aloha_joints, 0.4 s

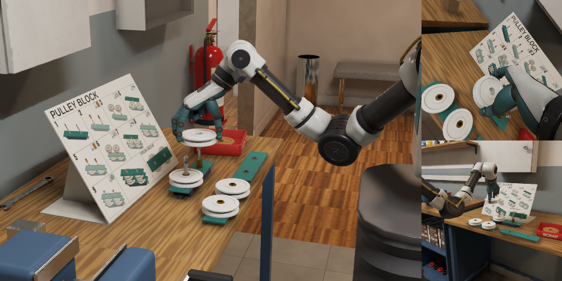R joints 34 25 100 37 -96 -11, 553 -322 1023, 0 0 -100, 94 35 0, 83, tips 15 -1 125, 24 97 126, 6 98 125, -10 42 56, -22 42 51. Torso joints 388. Base. Camera 161 1001 1485, 25 -91 -33, -96 -26 0
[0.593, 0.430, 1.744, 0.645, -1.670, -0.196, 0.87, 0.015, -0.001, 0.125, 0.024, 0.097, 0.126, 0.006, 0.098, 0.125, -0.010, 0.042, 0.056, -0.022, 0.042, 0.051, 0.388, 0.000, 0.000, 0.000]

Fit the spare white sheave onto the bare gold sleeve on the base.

[0.596, 0.470, 1.675, 0.639, -1.607, -0.172, 0.71, 0.015, 0.019, 0.125, 0.023, 0.087, 0.127, 0.006, 0.086, 0.125, -0.010, 0.042, 0.057, -0.021, 0.041, 0.051, 0.388, 0.000, 0.000, 0.000]
